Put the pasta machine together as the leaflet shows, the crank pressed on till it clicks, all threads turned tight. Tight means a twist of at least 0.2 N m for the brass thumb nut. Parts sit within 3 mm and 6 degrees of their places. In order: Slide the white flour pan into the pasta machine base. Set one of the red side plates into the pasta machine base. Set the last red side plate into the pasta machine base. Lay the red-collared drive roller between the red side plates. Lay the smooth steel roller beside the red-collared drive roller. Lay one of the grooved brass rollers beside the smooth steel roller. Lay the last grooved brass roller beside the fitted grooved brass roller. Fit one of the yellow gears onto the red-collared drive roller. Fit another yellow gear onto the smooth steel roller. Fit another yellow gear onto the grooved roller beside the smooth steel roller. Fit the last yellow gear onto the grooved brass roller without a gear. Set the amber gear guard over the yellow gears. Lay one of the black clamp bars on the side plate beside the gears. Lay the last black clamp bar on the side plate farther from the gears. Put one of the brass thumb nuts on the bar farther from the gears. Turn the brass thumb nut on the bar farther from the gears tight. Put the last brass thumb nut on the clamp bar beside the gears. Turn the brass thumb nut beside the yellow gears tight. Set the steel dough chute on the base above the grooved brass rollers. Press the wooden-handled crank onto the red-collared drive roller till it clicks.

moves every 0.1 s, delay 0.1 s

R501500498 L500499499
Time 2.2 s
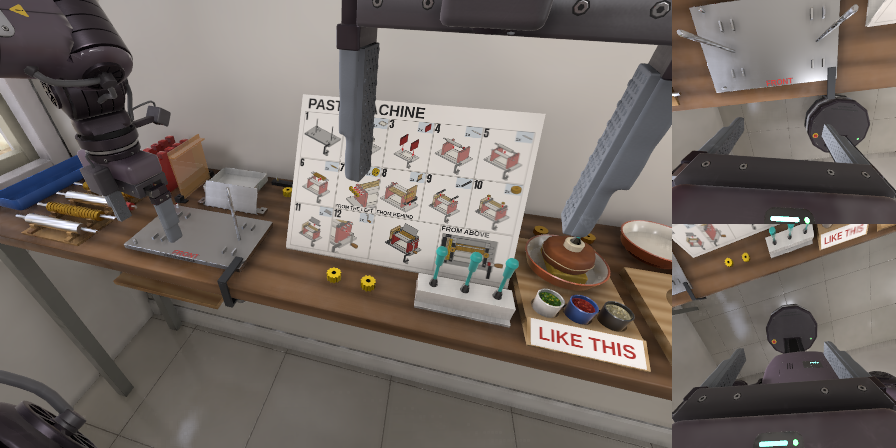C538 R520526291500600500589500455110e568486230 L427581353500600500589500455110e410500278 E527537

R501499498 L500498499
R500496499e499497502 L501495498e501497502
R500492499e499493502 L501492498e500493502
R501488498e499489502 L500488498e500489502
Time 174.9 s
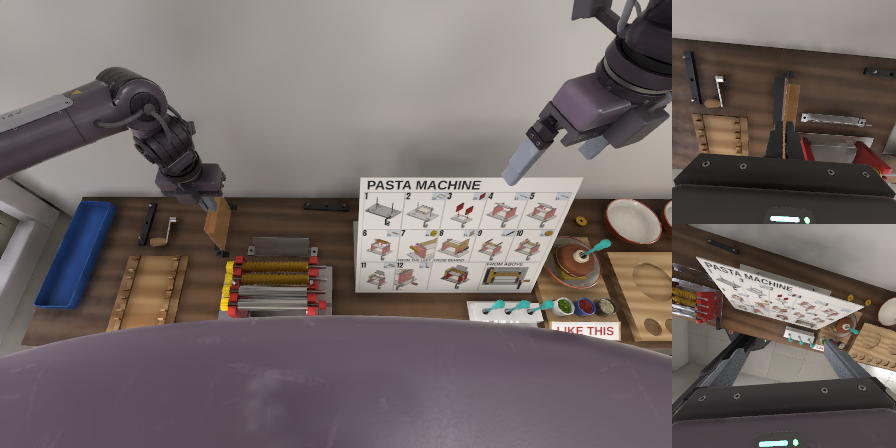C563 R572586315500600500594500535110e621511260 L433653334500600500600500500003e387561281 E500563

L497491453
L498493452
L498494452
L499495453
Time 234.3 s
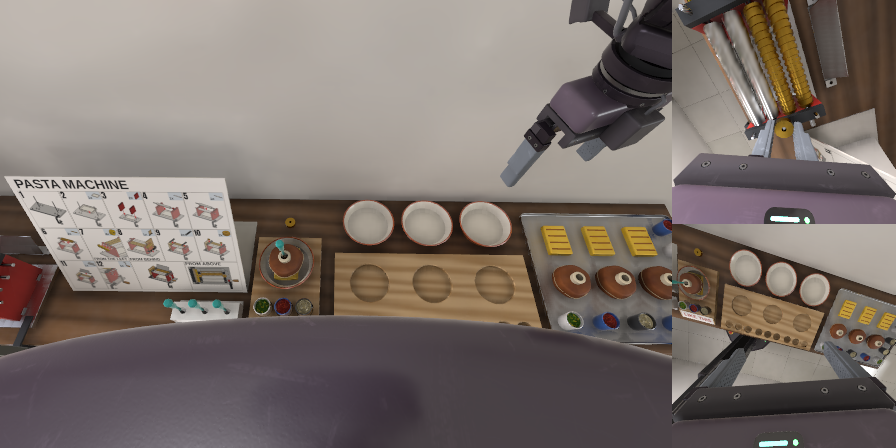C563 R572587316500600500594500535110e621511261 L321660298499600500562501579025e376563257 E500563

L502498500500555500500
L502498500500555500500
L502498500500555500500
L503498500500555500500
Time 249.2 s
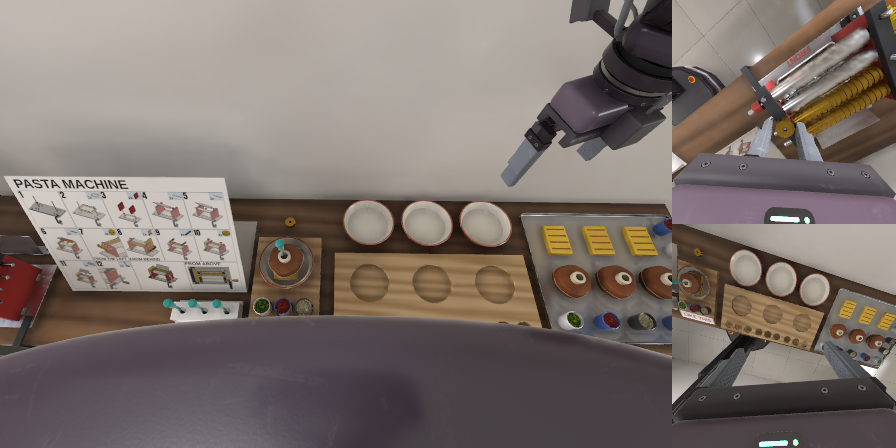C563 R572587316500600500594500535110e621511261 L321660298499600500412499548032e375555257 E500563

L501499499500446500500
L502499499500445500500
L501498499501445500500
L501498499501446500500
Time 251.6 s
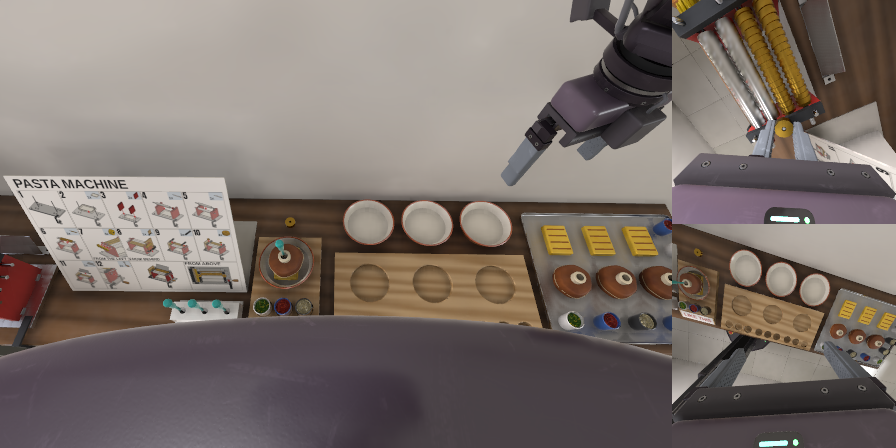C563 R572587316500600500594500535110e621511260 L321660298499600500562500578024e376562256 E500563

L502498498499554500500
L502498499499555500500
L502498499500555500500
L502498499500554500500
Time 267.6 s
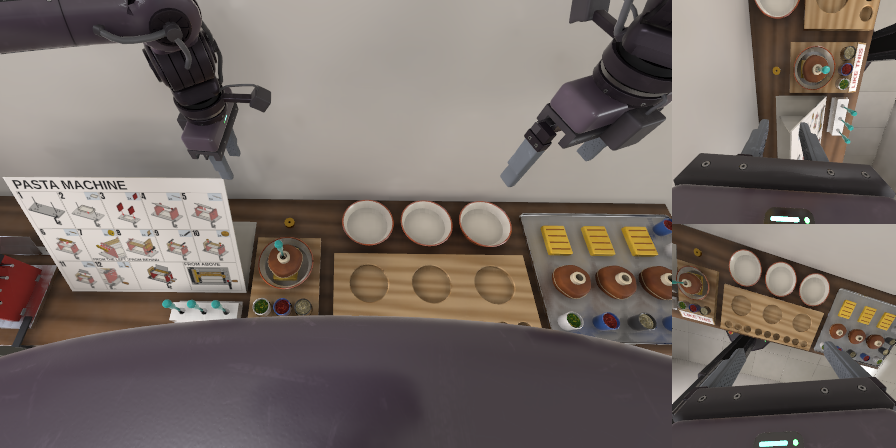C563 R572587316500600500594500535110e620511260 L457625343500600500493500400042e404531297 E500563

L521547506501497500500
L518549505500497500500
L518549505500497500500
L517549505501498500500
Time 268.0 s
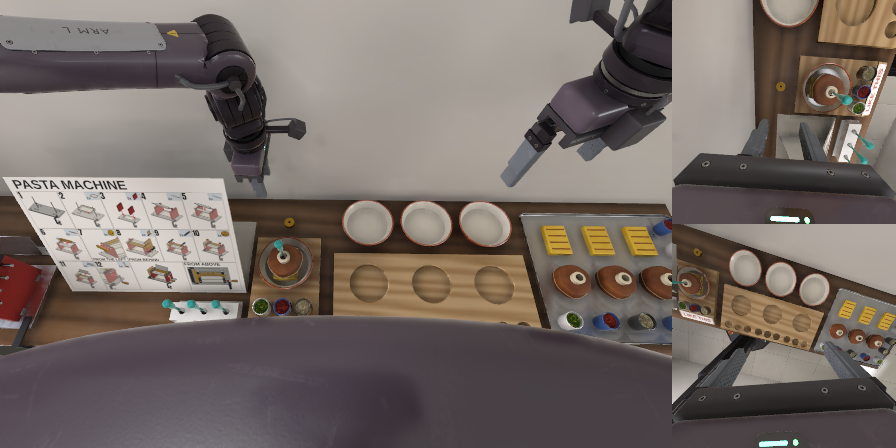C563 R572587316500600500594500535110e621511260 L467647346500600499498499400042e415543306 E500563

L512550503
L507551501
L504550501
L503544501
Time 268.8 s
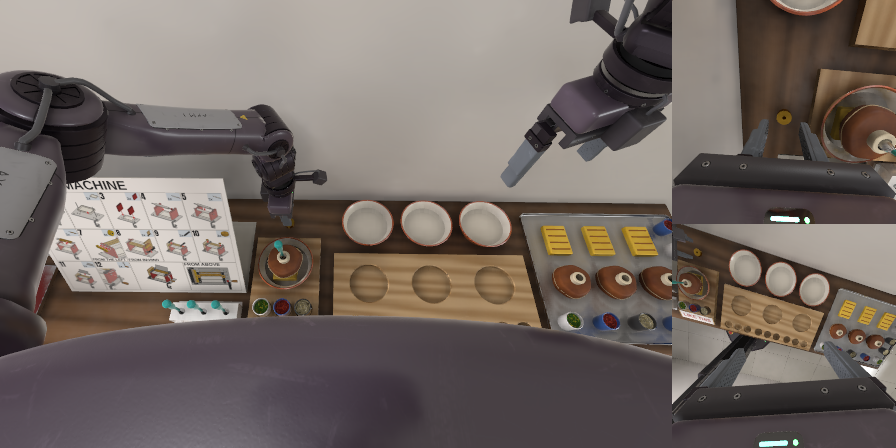C563 R572587315500600500594500535110e620511260 L472680347500600500499500400042e428564309 E500563

L499498499
hold
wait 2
L498500499
L497500499
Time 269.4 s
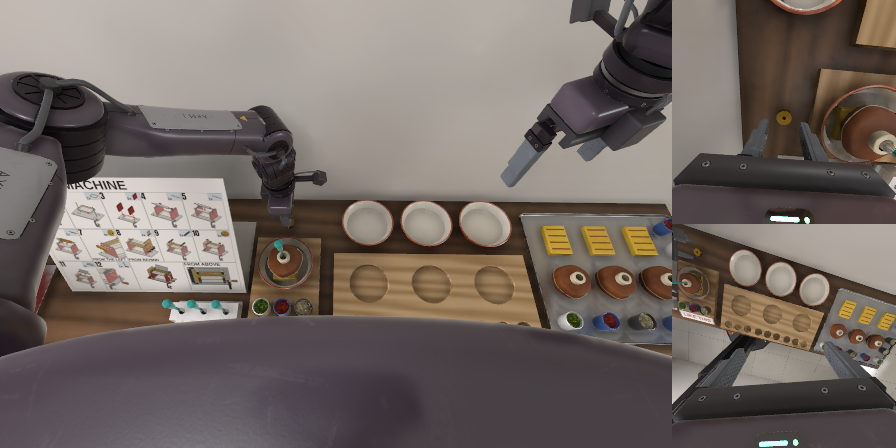C563 R572587316500600500594500535110e620511260 L472680348500600500499500400042e427564309 E500563

hold
L499499499
hold
hold
L499506499
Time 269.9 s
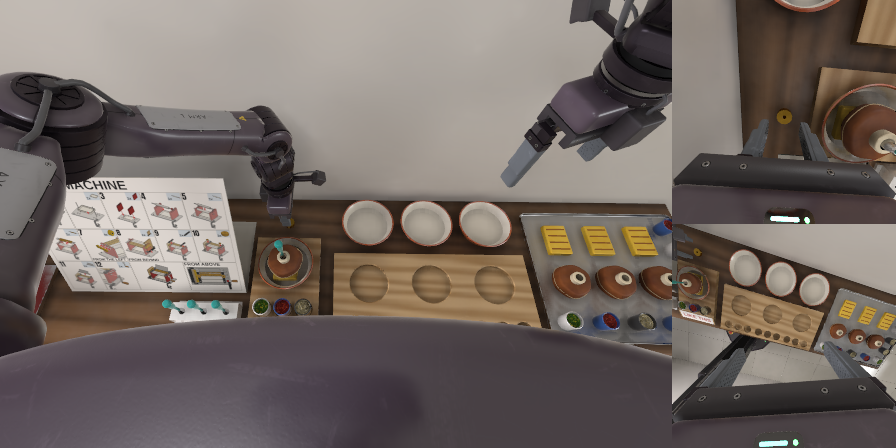C563 R572587315500600500594500535110e620511260 L472680348500600500499500400042e427564309 E500563

L499515498
L499518498
L499517498
L500514499e510508499
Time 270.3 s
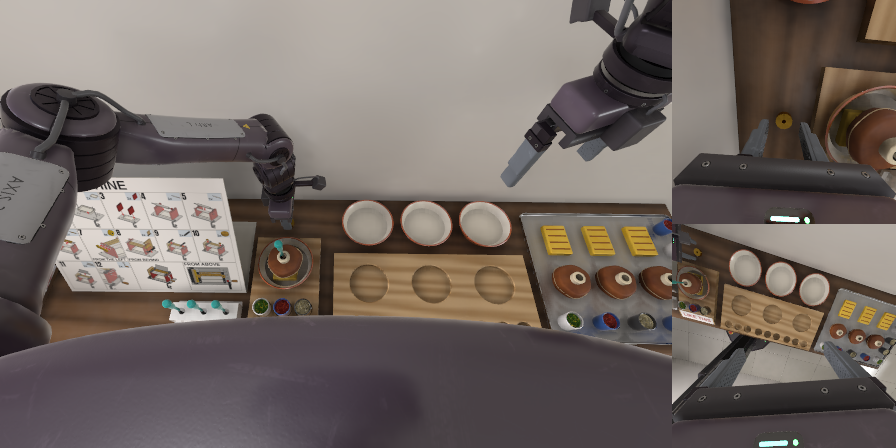C563 R572587316500600500594500535110e620511260 L471686347500600500499500400042e429568308 E500563

L499511498e509506500
L499506499
hold
hold
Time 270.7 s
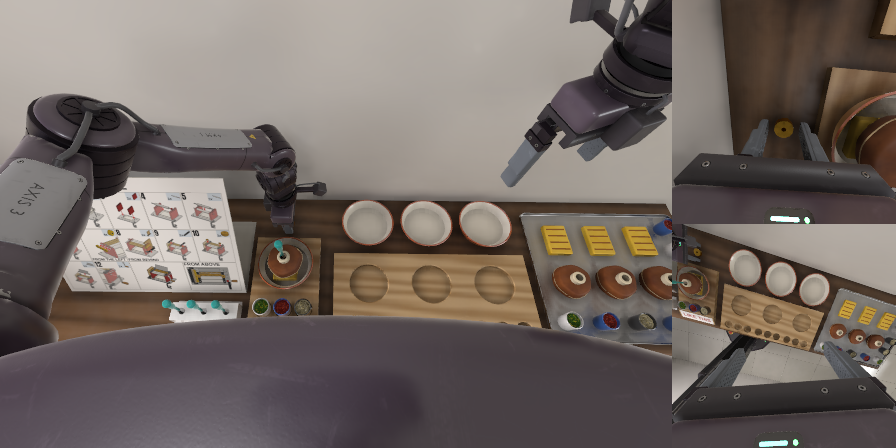C563 R572587315500600500594500535110e620511260 L472691347500600500499500400042e432571308 E500563

L499499498500500499460
L499499499500500499460
L499499499500500500460
hold
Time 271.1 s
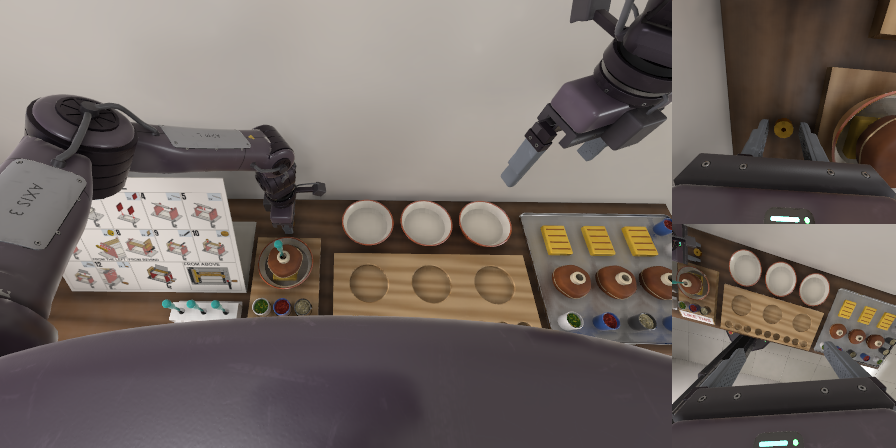C563 R572587316500600500594500535110e620511260 L472691348501600500499500400042e432571308 E500563

L499500499500500500464
hold
L499499499
L499493499
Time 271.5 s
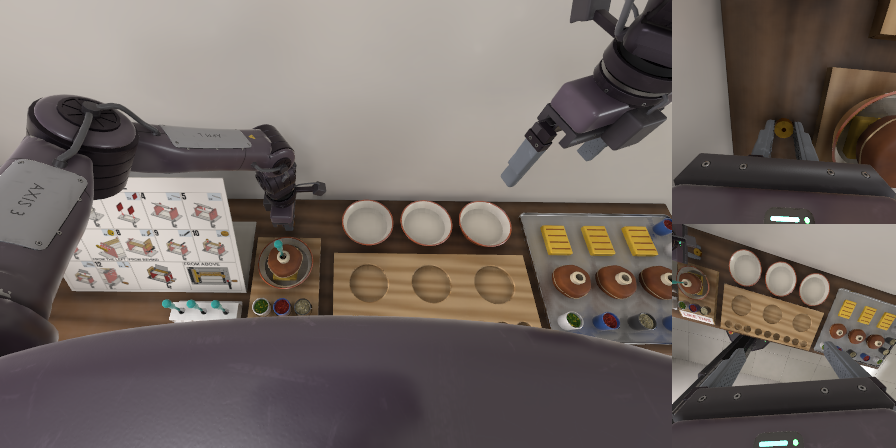C563 R572587316500600500594500535110e620511260 L472691348500600500499500400026e432571308 E500563

L499484499
L499475499
L499469499
L499460498
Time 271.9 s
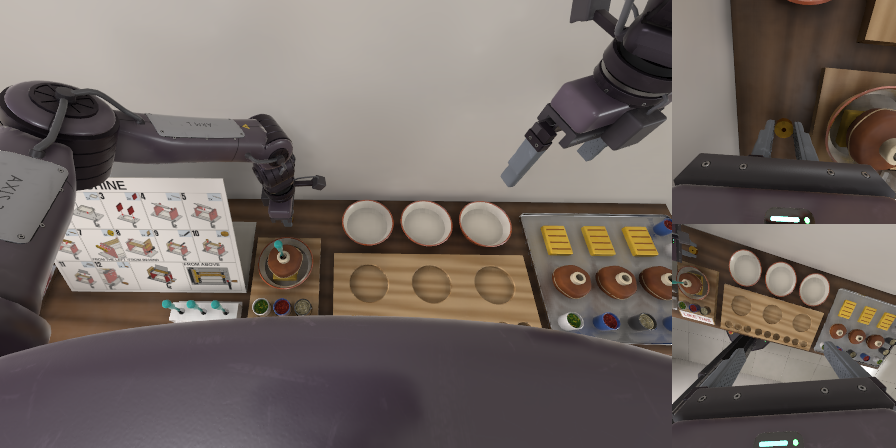C563 R572587315500600500594500535110e620511260 L472681347500600500499500400026e427564308 E500563

L499453498e488471502
L499449499
L499449499
L499449499
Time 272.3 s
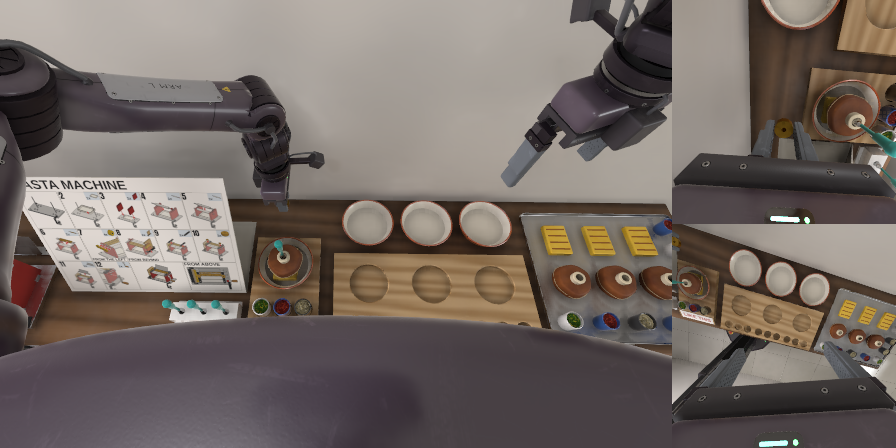C563 R572587315500600500594500535110e620511260 L472659347501600501499501400026e420551308 E500563

L499450498
L499450498e496472497
L499450499
L499450497e498471495
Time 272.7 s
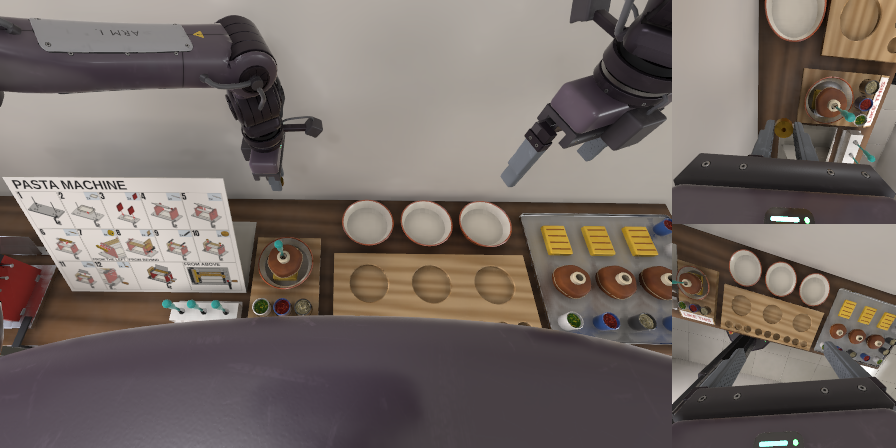C563 R572587315500600500594500535110e621511260 L471637347500600500499500400026e416539306 E500563

L499451493e498468493
L499463480e494474491
L499478464e488479488
L499490463e490485490
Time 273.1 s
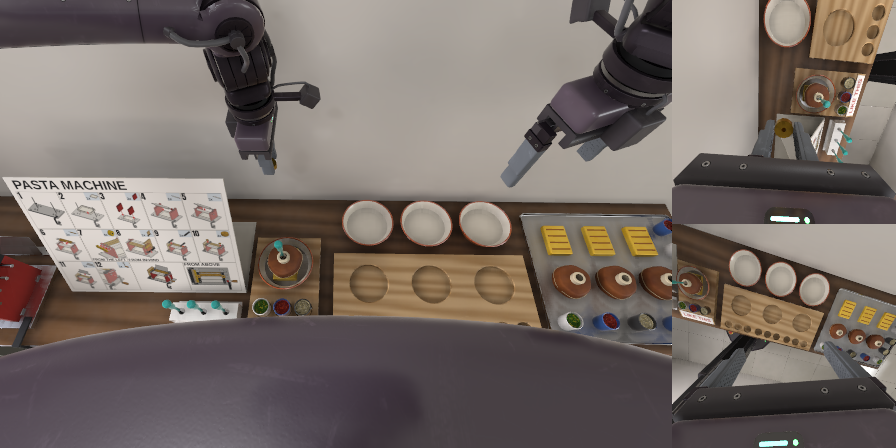C563 R572587315500600500594500535110e620511260 L471621339500600500499500400026e412527301 E500563

L498497472e493494494
L498500484
hold
hold
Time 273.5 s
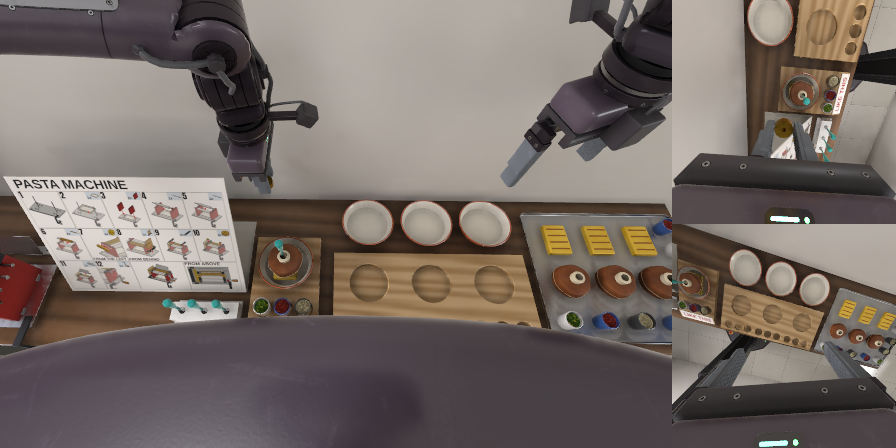C563 R572587316500600500594500535110e621511260 L471620332500600500499500400026e409525299 E500563

L500500499
hold
hold
hold
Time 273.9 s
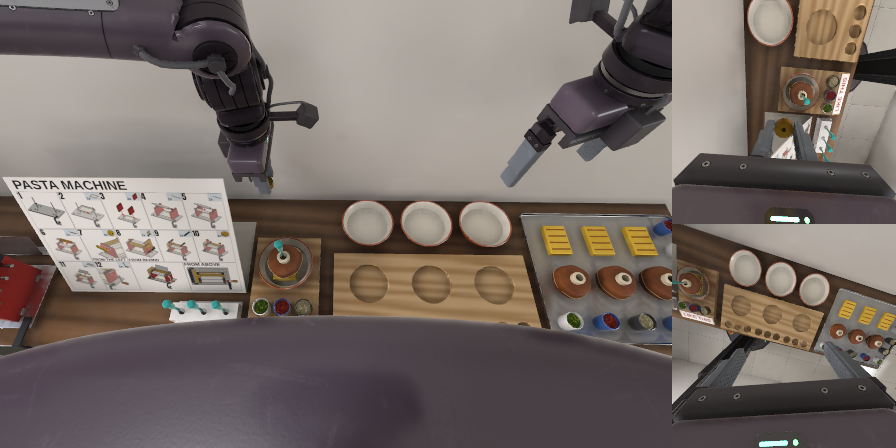C563 R572587316500600500594500535110e620511260 L471621331500600500499500400026e409525299 E500563

L500499498
L500500498
hold
hold
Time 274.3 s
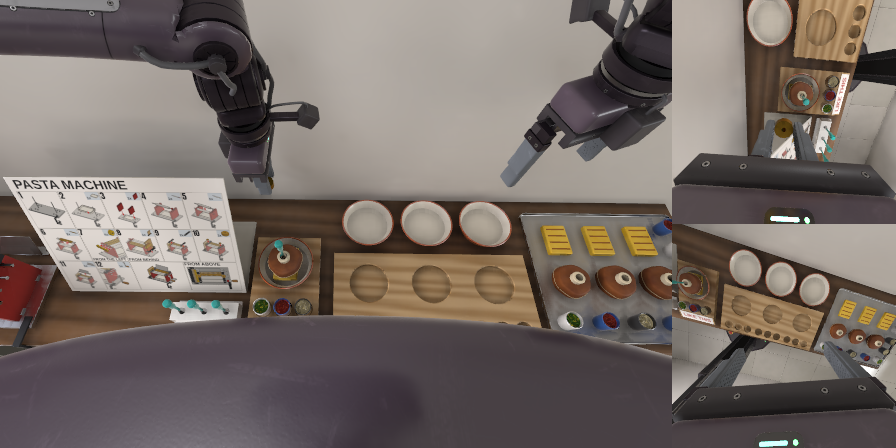C563 R572587316500600500594500535110e620511260 L472621331500600500499500400026e409525299 E500563

hold
B500501500
B500504500
B500510500
B499516500
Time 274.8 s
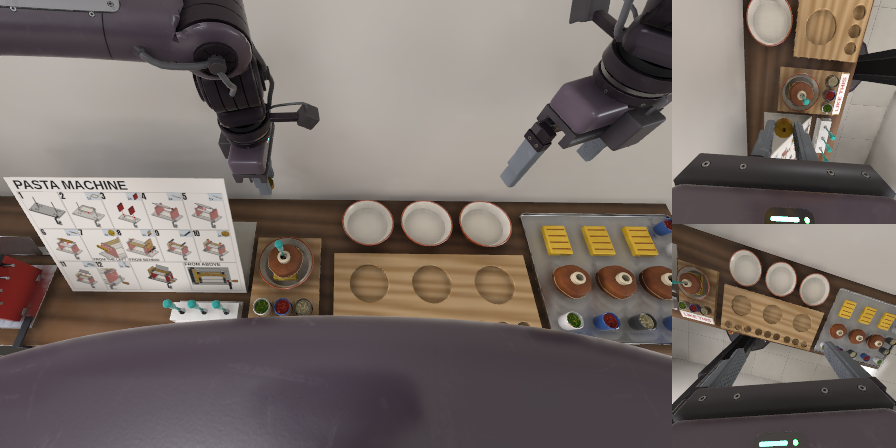C563 R571587316500600500594500535110e619511260 L471621331500600500499500400026e408525299 E500563

B499522500
B498528501
B498533501
B498537500
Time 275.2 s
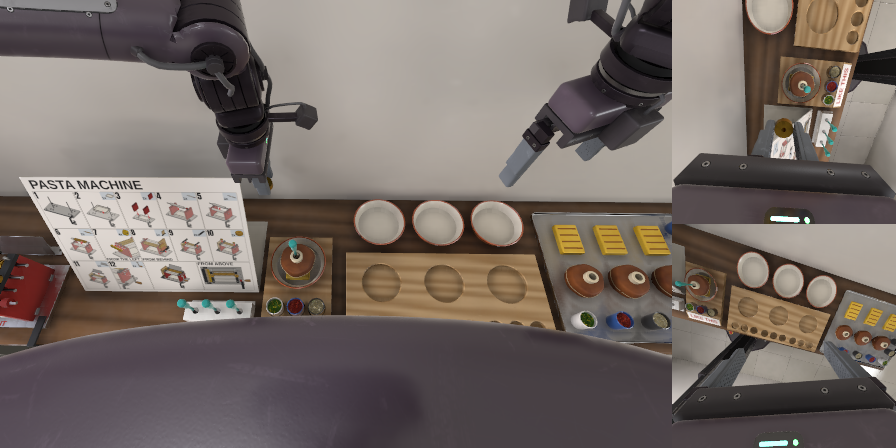C563 R571587316500600500594500535110e617510260 L471621331500600500499500400026e406525299 E500563

B498542500
L500499499 B498547501
B498550501
B497553501
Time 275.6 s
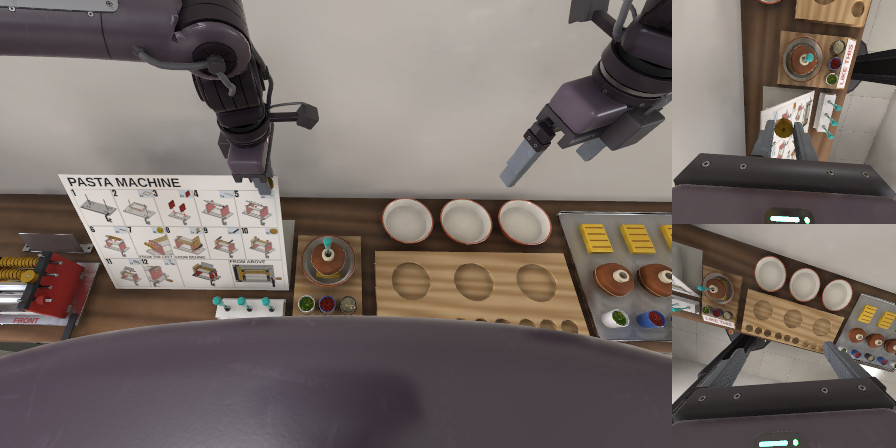C563 R571587316500600500594500535110e617510260 L471621331500600500499500400026e405525299 E500563

B497557501
B497561501
B497563501
B496564501
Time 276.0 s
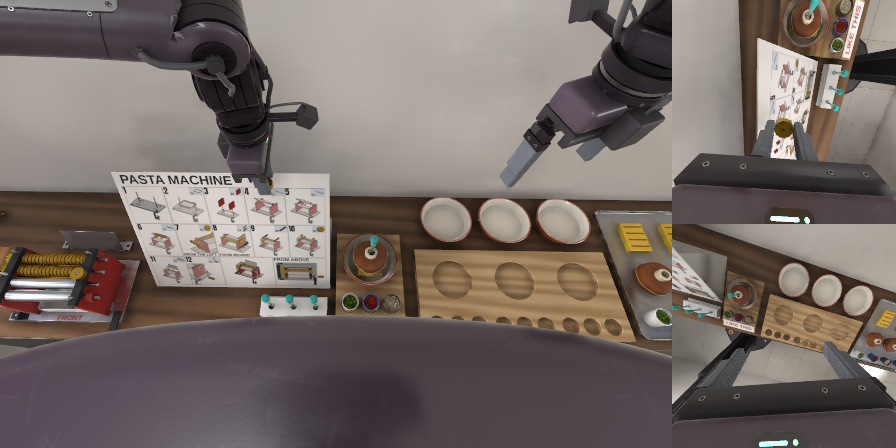C563 R571587316500600500594500535110e616511260 L471621331500600500499500400026e405525299 E500563

B497565501
B497566500
B497567500
B496566501
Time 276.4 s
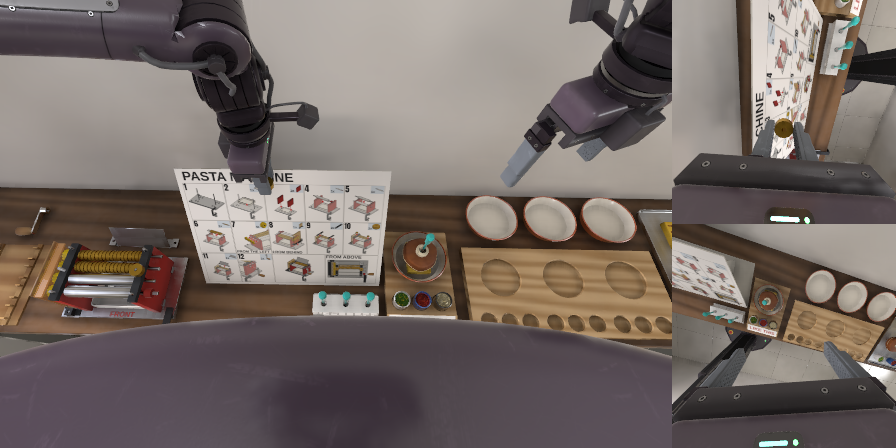C563 R572587316500600500594500535110e620511260 L471621331500600500499500400026e409525299 E500563

B496566501
B497564501
B497562501
B497560501
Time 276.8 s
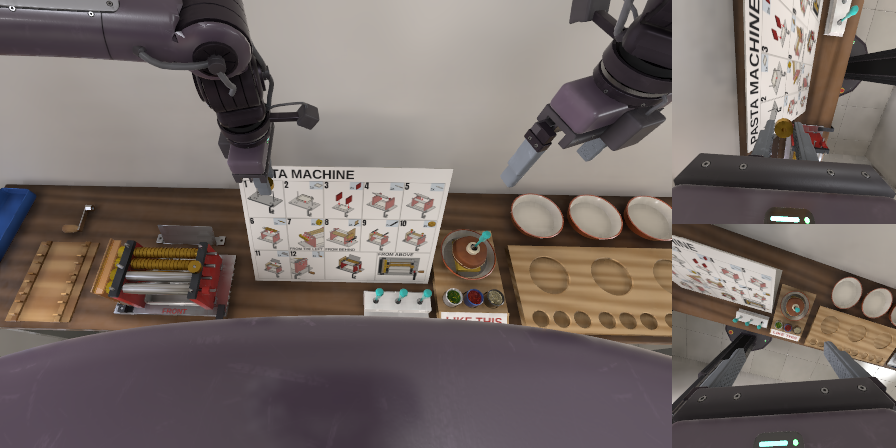C563 R572587316500600500594500535110e618511260 L472621331500600500499500400026e406525299 E500563

B497558501
B497555501
B497551500
B498547500
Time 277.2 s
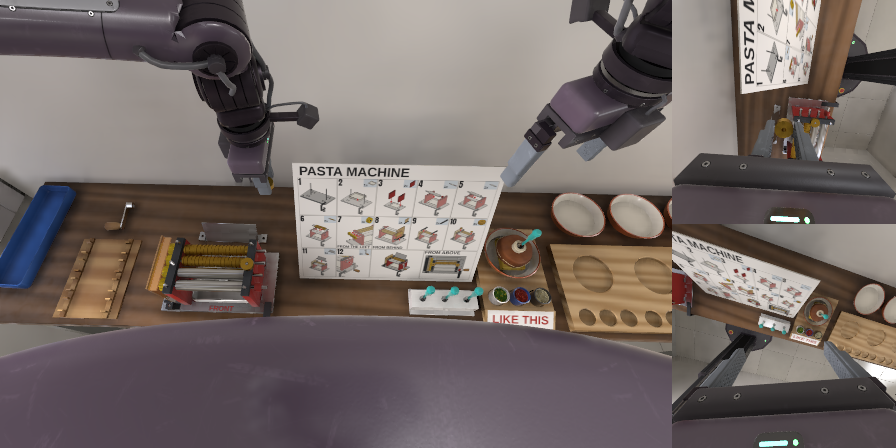C563 R572587316500600500594500535110e618511260 L472621331500600500499500400026e407525299 E500563

B498543501
B498538501
B498533500
B499528500
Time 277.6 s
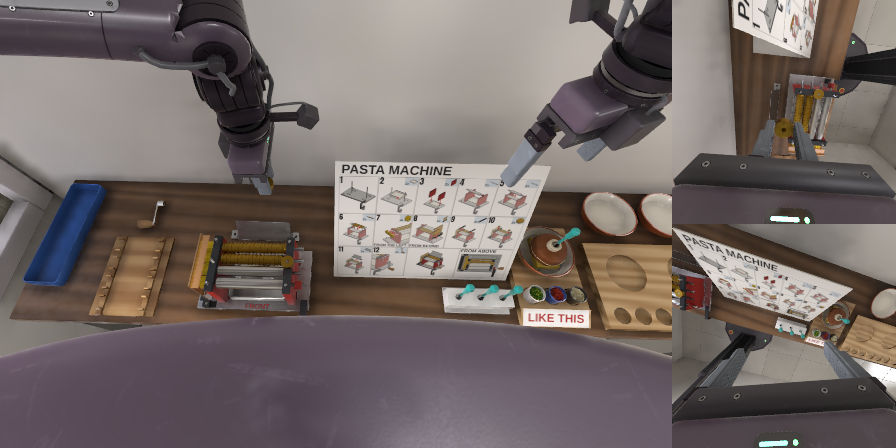C563 R572587316500600500594500535110e620511260 L472621331501600500499500400026e409525299 E500563

B499522500
B499516500
B499511500
hold
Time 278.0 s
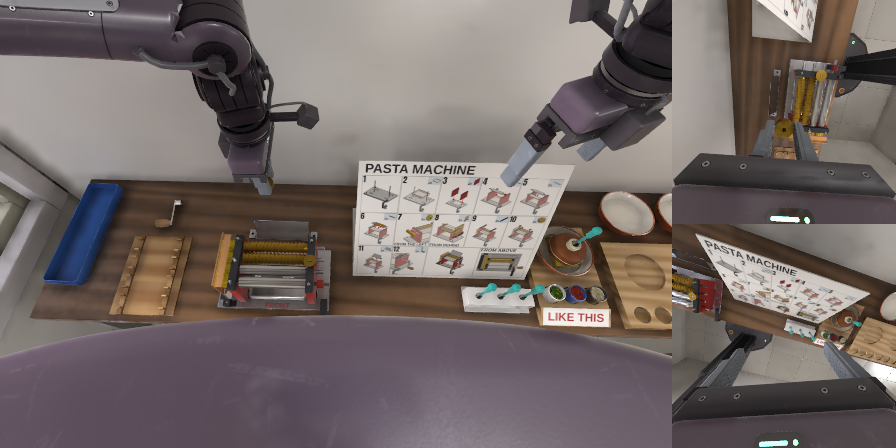C563 R572587316500600500594500535110e621511260 L472621331501600500499500400026e410525299 E500563

hold
hold
hold
hold
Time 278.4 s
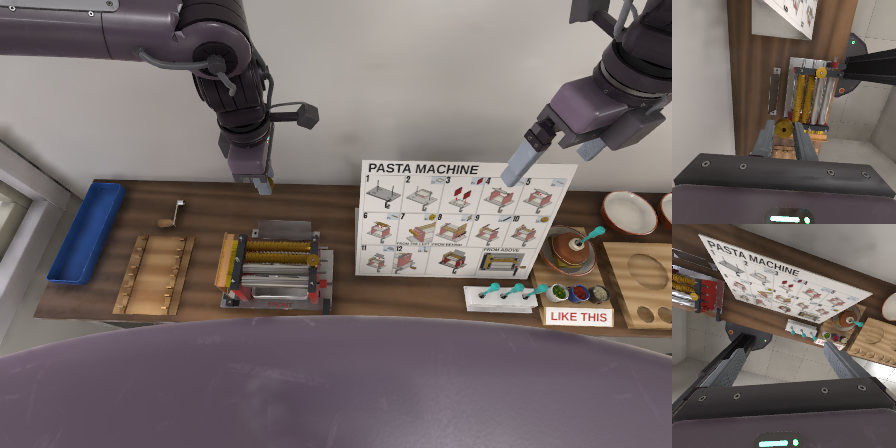C563 R571587316500600500594500535110e620511260 L471621331500600500499500400026e409525299 E500563

hold
L493507493
L487515486
L481525479
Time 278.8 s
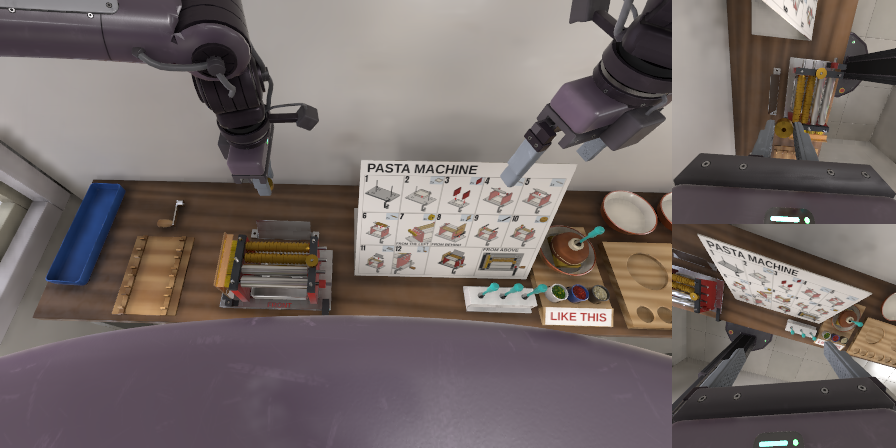C563 R572587316500600500594500535110e620511260 L470623329500600500499500400026e407527298 E500563

L477531474
L475535471500501500500
L475535472e483516490
L476535473e481522488
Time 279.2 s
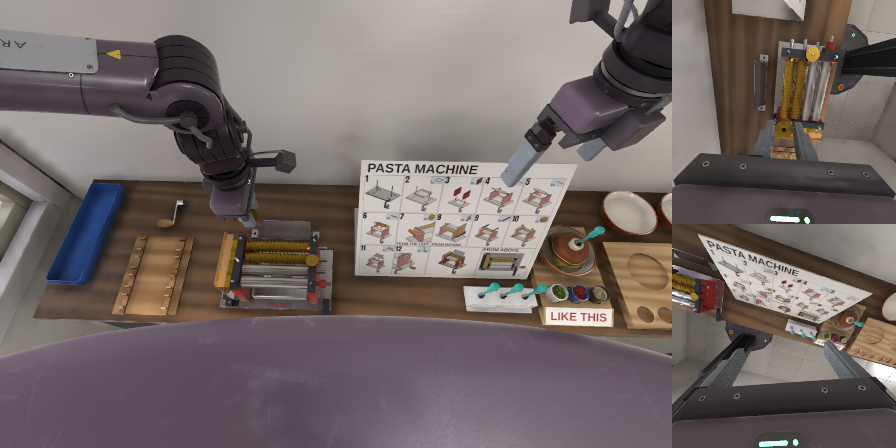C563 R572587316500600500594500535110e621511260 L460637318500600500498500400026e398535294 E500563

L479534476e480527487
L487530485e490522494
L495523494e497518499
L499512498
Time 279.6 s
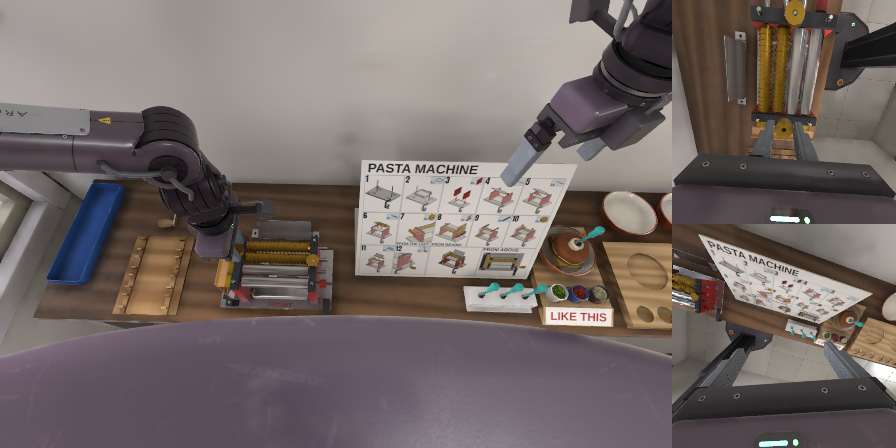C563 R572587316500600500594500535110e621511261 L453652311500600500498500400026e393545291 E500563

hold
hold
L500499499
hold
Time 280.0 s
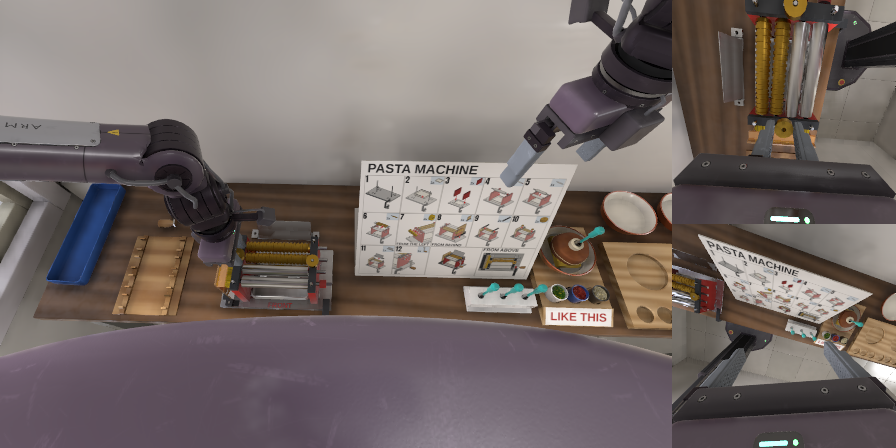C563 R572587316500600500594500535110e621511260 L453654310500600500498500400026e393546290 E500563

L498501499
L496502499
L495502500
L495502500
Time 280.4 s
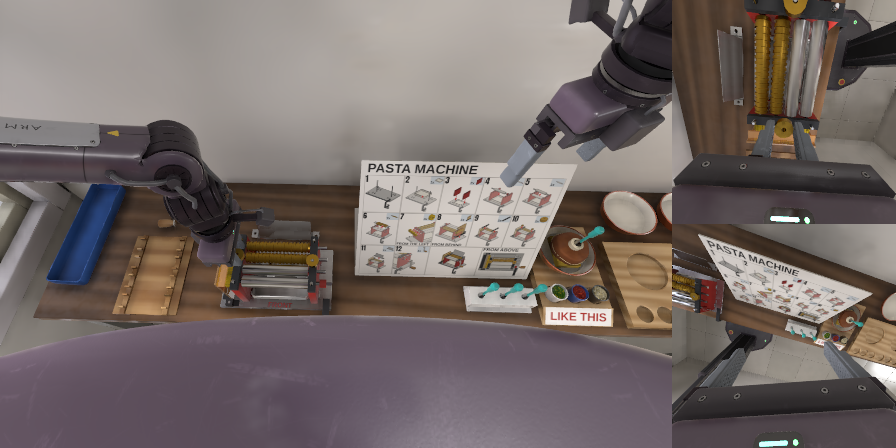C563 R572587316500600500594500535110e621511260 L452654310500600500498500400026e392546290 E500563

L496503499500500501500
L497503498
L498503499
L499504499
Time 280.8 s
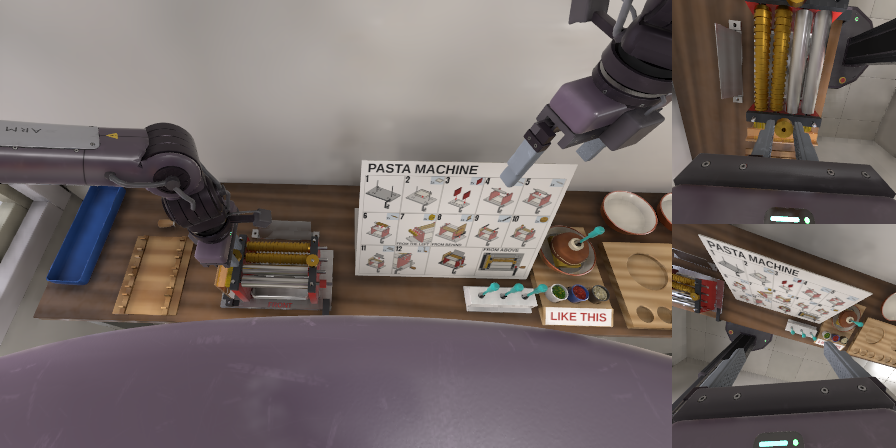C563 R572587316500600500594500535110e621511260 L451656310499600500498500400026e392547290 E500563

L499504499
L499504499
L500505499
L500505499
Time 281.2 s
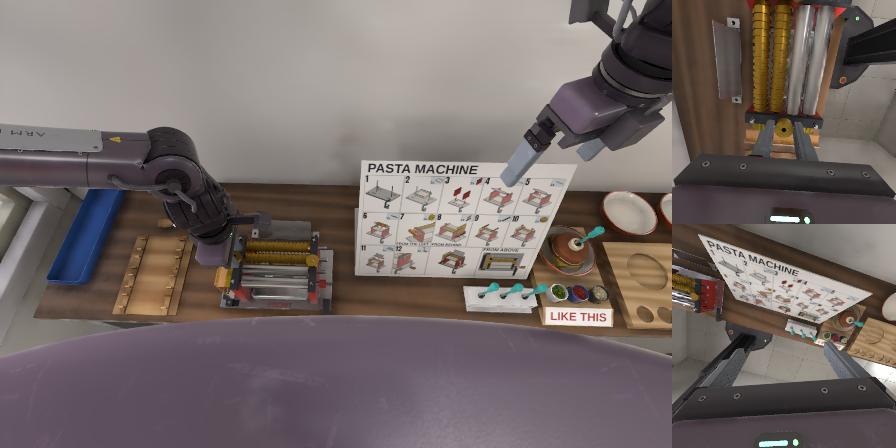C563 R572587316500600500594500535110e621511260 L450658311499600500498500400026e392548290 E500563

L500504499
L499504499
L500499499
hold
